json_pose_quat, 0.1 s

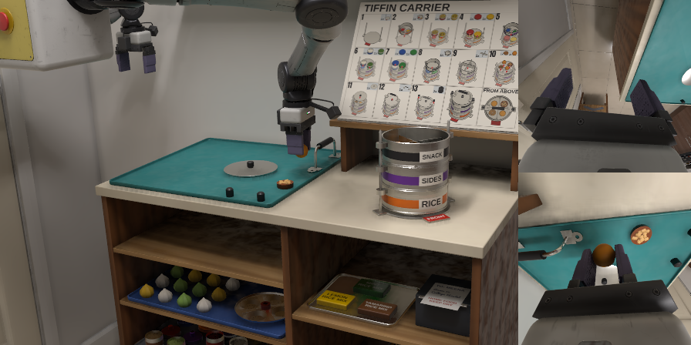R 503 -294 83, 0 0 -100, -98 -19 0, 33. L 559 300 239, 0 0 -100, 0 -100 0, 94. Base. Camera -860 -1215 532, 76 58 -29, 60 -80 -5
{"right": {"position": [0.503, -0.294, 0.083], "rotation": [0.000, 0.772, -0.636, 0.001], "gripper": 0.033}, "left": {"position": [0.559, 0.300, 0.239], "rotation": [0.001, 1.000, 0.000, 0.000], "gripper": 0.094}, "base": [0.000, 0.000, 0.000]}

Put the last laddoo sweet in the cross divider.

{"right": {"position": [0.490, -0.320, 0.124], "rotation": [0.001, 0.772, -0.636, -0.001], "gripper": 0.030}, "left": {"position": [0.559, 0.300, 0.238]}}
